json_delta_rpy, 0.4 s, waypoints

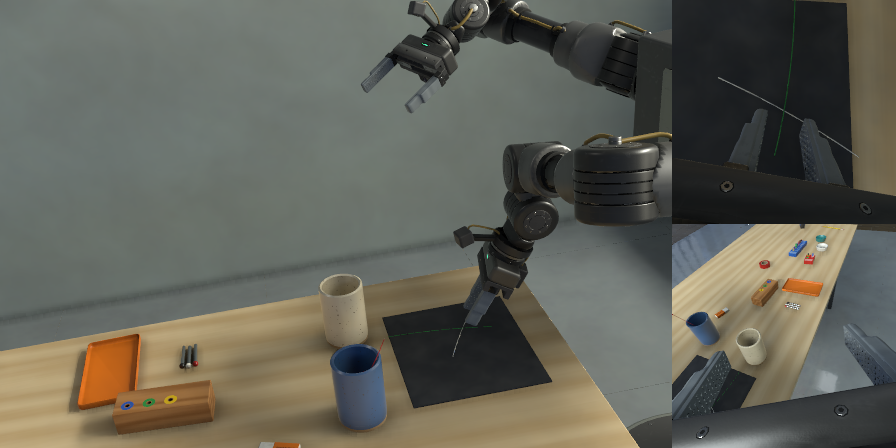R 521 -347 361, 87 21 -45, 30 -95 12, 110. L 505 -95 40, 43 -19 -88, -41 -91 0, 33. Camera 1015 904 812, -25 -85 -46, -93 34 -12

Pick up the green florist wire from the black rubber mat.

{"right": {"position": {"x": 0.1, "y": 0.1, "z": 0.0}}, "left": {"position": {"x": 1.0, "y": -0.9, "z": -8.0}, "grip": 0.08}}
